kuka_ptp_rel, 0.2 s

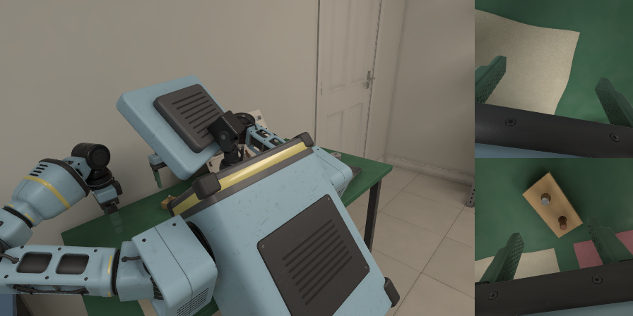R joints 147 4 -94 69 110 -95 65, 558 18 925, 0 -1 -100, 1 -100 1, 79. L joints 149 61 -83 121 115 -106 -26, 412 274 950, 0 0 -100, 100 -3 0, 110. Torso joints 246. Base. Camera -344 375 1395, 72 -57 -40, -64 -76 -9

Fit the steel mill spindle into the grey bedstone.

R: PTP_REL {A1 -0.49, A2 -0.28, A3 -0.19, A4 -0.54, A5 -0.37, A6 0.29, A7 -0.33}
R: GRIP(45.9)
